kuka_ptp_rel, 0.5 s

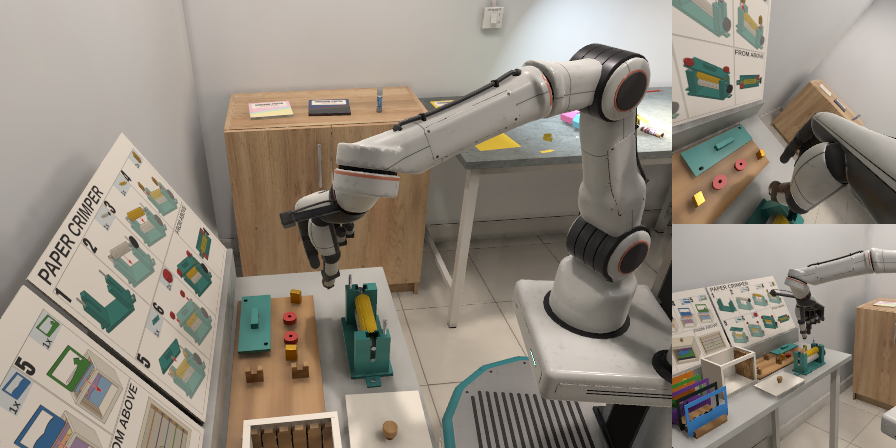R joints -30 15 89 -69 96 69, 608 151 124, -1 -4 -100, 49 -87 3, 20, tips 21 37 177, 21 96 178, 9 60 104, -14 57 93, -30 56 85. Torso joints 302. Base. Camera 511 891 678, 8 -85 -53, -100 -9 -1

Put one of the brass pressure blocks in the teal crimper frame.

PTP_REL {A1 6.33, A2 18.15, A3 -25.83, A4 -9.47, A5 31.37, A6 3.01}
GRIP(20.0)
